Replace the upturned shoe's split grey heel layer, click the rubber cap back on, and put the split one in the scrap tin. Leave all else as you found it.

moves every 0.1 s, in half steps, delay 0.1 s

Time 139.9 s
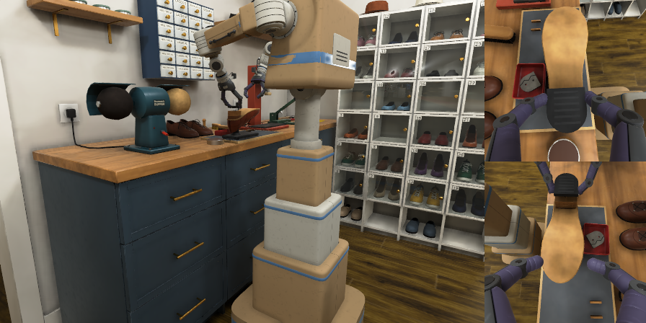C513 R513505671468584456419500559057t500463636i500537636e589439690 L490515638533583545581500441047t500533646i500470645e468453552

L502508497503500499500
L502510497504500498500
L501510496
L502510494
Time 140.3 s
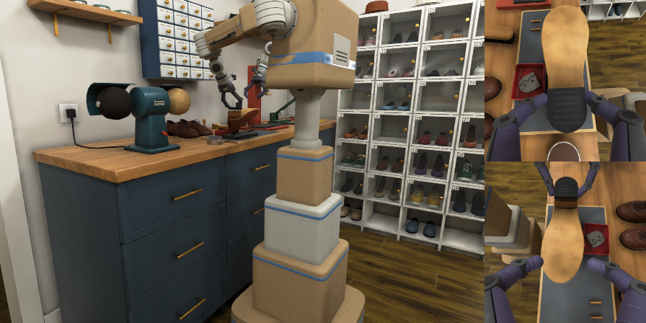C513 R513505671468584456419500559057t500463636i500537636e589439690 L490517639533582546581500441047t500533646i500470645e468455552

L503508495
hold
L501500496
hold
hold
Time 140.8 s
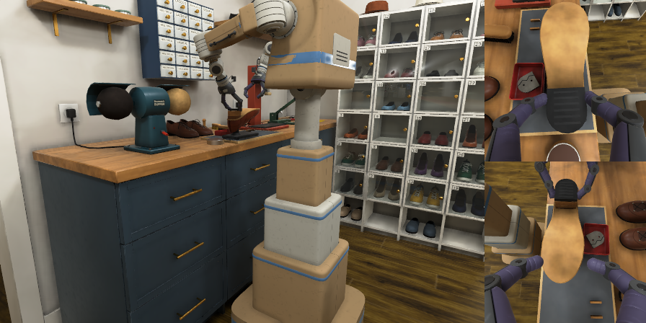C513 R513505671468584456419500559057t500463636i500537636e589439690 L490518639534582546581500441047t500534646i500470645e468455552

Lt500483496i500523493
L501498496t500501500i500501500
Lt500502500i500498500
L502496497t500504500i500497500
Lt500503500i500497500
L502494494
